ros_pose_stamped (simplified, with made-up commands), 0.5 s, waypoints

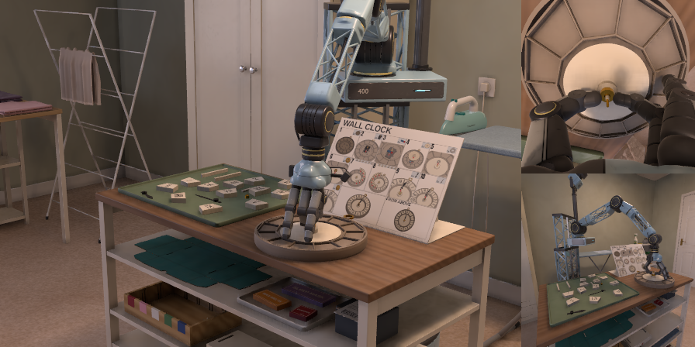R 812 -319 53, 3 -2 -100, 88 -48 4, 17, tips 0 -22 158, 30 98 175, 0 18 160, -30 94 177. Base. Camera 2711 -592 708, -96 7 -26, 7 100 0
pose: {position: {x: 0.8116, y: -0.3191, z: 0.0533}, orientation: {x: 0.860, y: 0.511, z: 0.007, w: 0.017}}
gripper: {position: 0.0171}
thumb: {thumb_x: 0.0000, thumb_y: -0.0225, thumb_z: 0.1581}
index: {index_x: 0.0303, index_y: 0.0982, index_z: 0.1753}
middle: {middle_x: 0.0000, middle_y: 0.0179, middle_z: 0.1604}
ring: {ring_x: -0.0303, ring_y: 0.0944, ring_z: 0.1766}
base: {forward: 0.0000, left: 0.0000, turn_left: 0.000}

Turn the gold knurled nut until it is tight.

pose: {position: {x: 0.8102, y: -0.3210, z: 0.0543}, orientation: {x: 0.997, y: 0.076, z: -0.003, w: 0.020}}
gripper: {position: 0.0021}
thumb: {thumb_x: 0.0000, thumb_y: -0.0154, thumb_z: 0.1539}
index: {index_x: 0.0303, index_y: 0.0978, index_z: 0.1755}
middle: {middle_x: 0.0000, middle_y: 0.0066, middle_z: 0.1540}
ring: {ring_x: -0.0303, ring_y: 0.0942, ring_z: 0.1767}
